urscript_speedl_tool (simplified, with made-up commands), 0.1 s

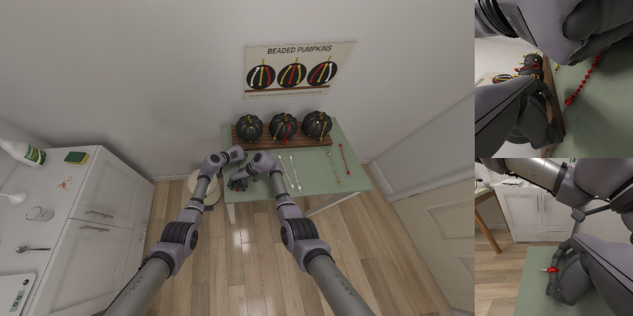R -1 775 259, -4 88 -48, -95 11 28, 1, tips 16 35 107, 22 56 108, 5 45 63, -12 42 57, -28 40 52. L 1 744 461, 3 73 68, -98 15 -12, 11, tips 15 -28 108, 22 -64 110, 5 -43 74, -11 -40 66, -27 -38 59. Base. Head 0 60. Camera 1592, 0 87 50, 100 0 0

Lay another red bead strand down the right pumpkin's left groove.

right: speedl(in_tool([-0.001, -0.011, -0.061, -0.12, -0.15, -0.14]), a=5)
right: rq_move(255)
right: set_thumb([0.000, 0.000, 0.000])
right: set_index([0.000, 0.000, 0.000])
right: set_middle([0.000, 0.005, -0.011])
right: set_ring([0.000, 0.000, 0.000])
right: set_little([0.000, 0.000, 0.000])
left: speedl(in_tool([-0.019, 0.005, -0.004, 0.00, 0.00, 0.00]), a=5)
left: rq_move(225)
left: set_thumb([0.000, 0.000, 0.000])
left: set_index([0.000, 0.000, 0.000])
left: set_middle([0.000, 0.000, 0.000])
left: set_ring([0.000, 0.000, 0.000])
left: set_little([0.000, 0.000, 0.000])
set_base([0.000, 0.000, 0.00])
set_head([0.00, 0.00])
